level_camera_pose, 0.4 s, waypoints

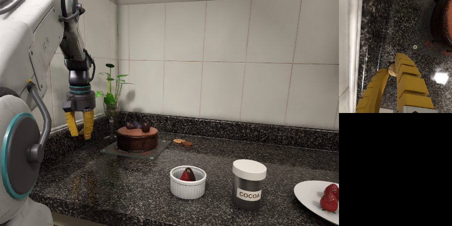R -283 223 713, -3 99 14, 98 0 21, 30. Camera 297, 1 19 98, 100 -3 0
R429556428497599514598500521030

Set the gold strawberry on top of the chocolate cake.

R451550429499599513600500506027
